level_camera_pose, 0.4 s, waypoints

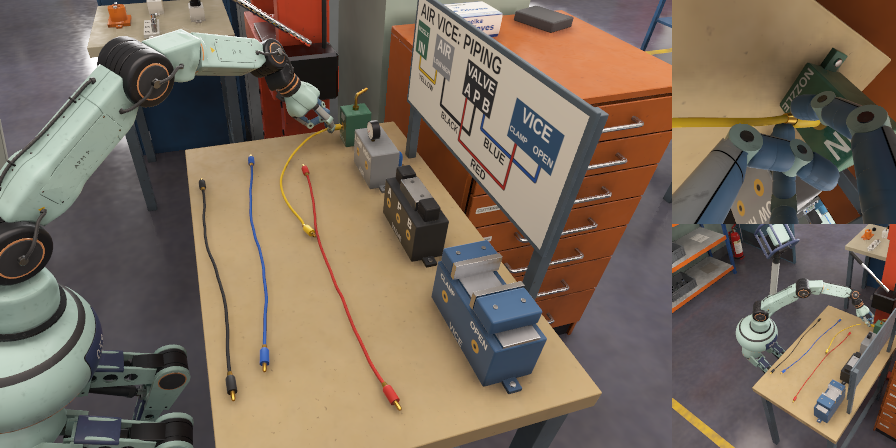R -22 661 1180, 56 81 15, 78 -58 22, 23, tips 0 29 102, 13 7 145, -13 7 145. Base. Camera 711, 0 64 76, 100 -1 0
R495665545556581515578442522023t500500500i500500500m500500500 B500500500

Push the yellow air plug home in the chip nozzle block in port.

R495665545556581515578442522002i483492490m517491488
